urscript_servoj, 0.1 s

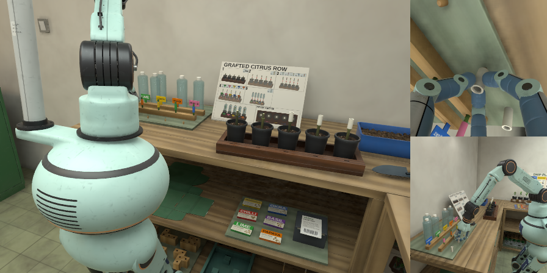R joints -36 50 90 -39 23 -51, 524 337 49, 35 1 -94, -49 85 -17, 11, tips 0 -13 146, 12 7 146, -12 7 147. Torso joints 306. Base. Camera -594 -481 474, 86 33 -39, 36 -93 2
servoj([-0.6324, 0.8688, 1.5664, -0.6807, 0.4051, -0.8977])
rq_move(235)
set_thumb([0.000, -0.013, 0.146])
set_index([0.012, 0.007, 0.146])
set_middle([-0.012, 0.007, 0.147])
set_torso([0.306])
set_base([0.000, 0.000, 0.0000])

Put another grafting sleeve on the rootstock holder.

servoj([-0.6341, 0.8404, 1.5727, -0.6509, 0.4234, -0.9298])
rq_move(255)
set_thumb([0.000, -0.008, 0.144])
set_index([0.006, 0.003, 0.143])
set_middle([-0.005, 0.003, 0.143])
set_base([0.000, 0.000, -0.0001])
